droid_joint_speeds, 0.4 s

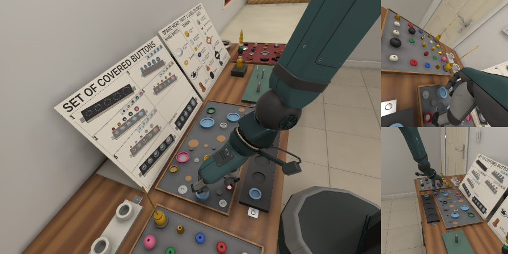R joints -52 52 107 -19 -9, 406 457 43, 11 -2 -99, 51 86 3, 24, tips 16 19 107, 16 74 108, 6 43 74. Torso joints 725. Camera 253 643 474, 55 -49 -68, -74 -67 -12

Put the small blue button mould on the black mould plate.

[0.02, 0.15, -0.32, 0.19, -0.11, 0.75, 0.000, 0.000, 0.000, 0.000, 0.000, 0.000, 0.000, 0.000, 0.000, 0.000]
